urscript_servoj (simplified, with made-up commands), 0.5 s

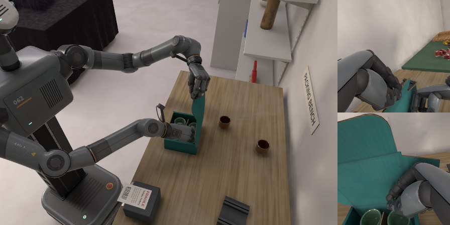R joints 60 -2 -66 61 16 -35 107, 612 317 138, 0 76 -65, 100 2 3, 0, tips 16 42 123, 24 53 125, 6 52 124, -13 41 61. L joints 21 55 16 95 99 -75 -13, 599 361 296, 14 -55 -82, -82 40 -41, 0, tips 17 -39 122, 24 -49 124, 6 -47 123, -13 -42 58. Torso joints 649. Base. Camera 871 -308 941, -35 60 -72, 86 50 0
right: servoj([1.0507, -0.0395, -1.1509, 1.0621, 0.2781, -0.6032, 1.8643])
right: rq_move(255)
right: set_thumb([0.016, 0.042, 0.123])
right: set_index([0.024, 0.053, 0.125])
right: set_middle([0.006, 0.052, 0.124])
right: set_ring([-0.013, 0.041, 0.061])
left: servoj([0.3582, 0.9622, 0.2773, 1.6563, 1.7234, -1.3039, -0.2294])
left: rq_move(255)
left: set_thumb([0.017, -0.039, 0.122])
left: set_index([0.024, -0.049, 0.124])
left: set_middle([0.006, -0.047, 0.123])
left: set_ring([-0.013, -0.042, 0.058])
set_torso([0.649])
set_base([0.000, 0.000, 0.0000])

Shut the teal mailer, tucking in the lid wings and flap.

right: servoj([1.0535, -0.0418, -1.1515, 1.0555, 0.2830, -0.6001, 1.8614])
right: set_thumb([0.016, 0.046, 0.122])
right: set_index([0.024, 0.051, 0.124])
right: set_middle([0.006, 0.051, 0.124])
right: set_ring([-0.013, 0.041, 0.062])
left: servoj([0.3019, 0.9440, 0.2958, 1.7005, 1.7163, -1.2848, -0.2454])
left: set_index([0.023, -0.044, 0.123])
left: set_middle([0.006, -0.045, 0.123])
left: set_ring([-0.014, -0.041, 0.060])
set_base([0.000, 0.000, 0.0002])
